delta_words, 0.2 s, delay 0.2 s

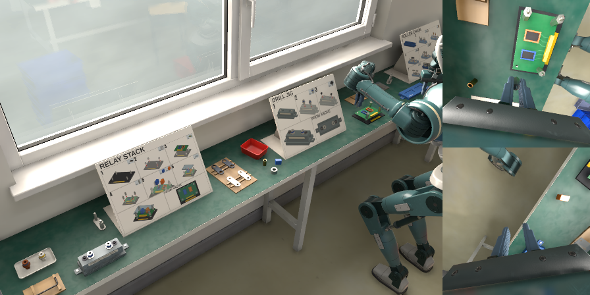R 1092 1100 1897, 0 100 1, -98 0 18, 28. L 723 1138 1850, -1 100 0, 55 0 -83, 12. Base. Camera 1229, 0 61 79, 100 0 0

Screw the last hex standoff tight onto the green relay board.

R right 0 L right 6 down 24 away 8 tipaway 0 close 12 B500500500
